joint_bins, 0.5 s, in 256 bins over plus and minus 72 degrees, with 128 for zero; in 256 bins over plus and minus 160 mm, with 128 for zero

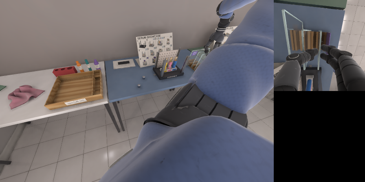R joints 7 124 -64 69 -54 49 -87, 190 -1130 178, -6 3 -100, -86 51 7, 5, tips 0 -14 176, 15 14 178, -15 14 178. Torso joints 639. Base. Head -47 48. Camera 105 -68 593, 46 -48 -75, -73 -69 0

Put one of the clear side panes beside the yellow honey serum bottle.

128 128 128 128 128 128 128 0 128 139 124 128 120 125 128 119 125 128 128 128 128 128 128
